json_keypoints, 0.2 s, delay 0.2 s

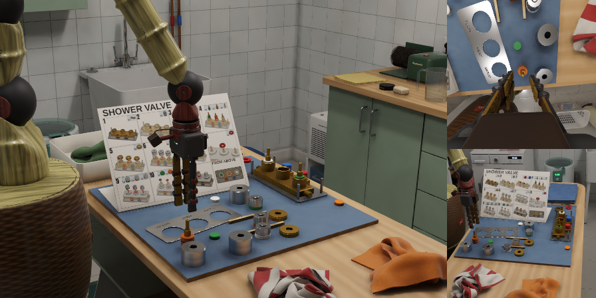R 401 -191 138, 1 0 -100, 5 -100 0, 38. Base. Camera -147 -1507 755, 42 85 -32, 90 -44 1
{"arm": {"points": [400.6, -191.1, 257.8, 399.9, -162.3, 137.8, 402.6, -219.7, 137.8]}, "base": [0.0, 0.0, 0.000]}

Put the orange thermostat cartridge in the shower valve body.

{"arm": {"points": [399.9, -193.9, 240.5, 398.2, -165.4, 120.4, 401.0, -222.9, 120.5]}, "base": [-0.1, 0.0, 0.000]}
